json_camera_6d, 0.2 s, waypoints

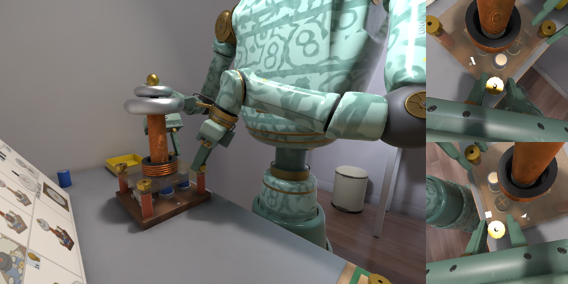R -129 34 595, 29 94 -17, -81 15 -57, 34. L -36 54 498, -44 84 32, 27 -21 94, 34. Base. Camera 1046, -2 -97 -23
{"right": {"position": [-0.129, 0.034, 0.595], "rotation": [0.509, -0.304, -0.805, -0.810, 0.148, -0.568], "gripper": 0.034}, "left": {"position": [-0.036, 0.054, 0.498], "rotation": [-0.856, -0.498, 0.136, 0.274, -0.215, 0.937], "gripper": 0.034}, "base": [0.000, 0.000, 0.000]}

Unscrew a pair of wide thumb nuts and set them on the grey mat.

{"right": {"position": [-0.142, 0.031, 0.611], "rotation": [0.510, -0.304, -0.805, -0.811, 0.143, -0.568], "gripper": 0.033}, "left": {"position": [-0.017, 0.055, 0.493], "rotation": [-0.856, -0.499, 0.134, 0.273, -0.218, 0.937], "gripper": 0.034}, "base": [0.000, 0.000, 0.000]}
